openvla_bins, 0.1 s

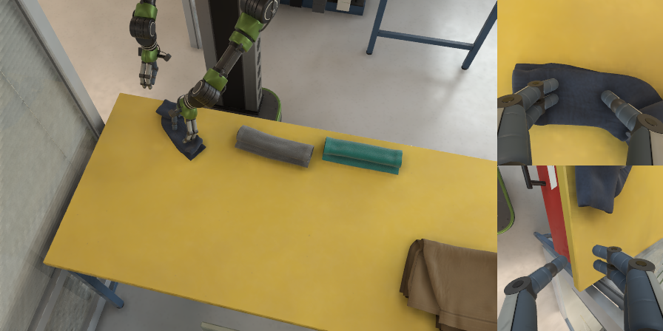R -384 -322 1853, -10 88 46, -21 43 -88, 35, tips 0 -26 145, 12 25 147, -12 26 147. L -253 -122 1786, -28 74 61, -66 -61 44, 59, tips 0 39 145, 12 -38 146, -12 -38 146. Base. Camera 2328, -3 -47 -88

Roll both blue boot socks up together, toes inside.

128 128 128 128 128 128 70 128 128 128 128 128 128 128 128 128 127 125 130 128 128 128 123 128 128 128 128 128 128 128 128 128 128 128 128
